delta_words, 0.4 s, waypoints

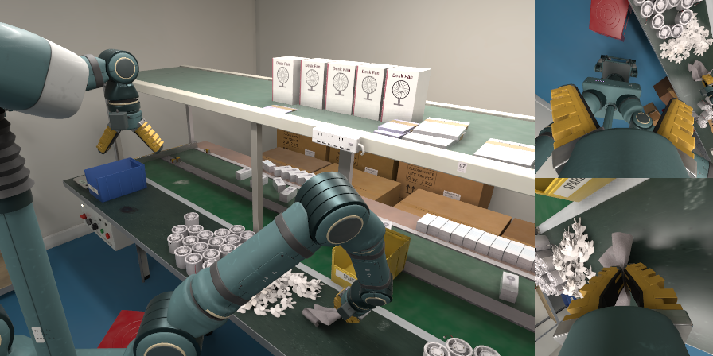R 206 724 764, -19 84 51, 62 50 -60, 1. L -323 298 831, 0 100 0, 100 0 1, 87. Camera 796, 0 40 91, 100 0 0

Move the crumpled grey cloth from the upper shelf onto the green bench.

R right 31 down 33 near 29 tipaway 7 ccw 1 tipleft 10 close 1 L right 0 open 1
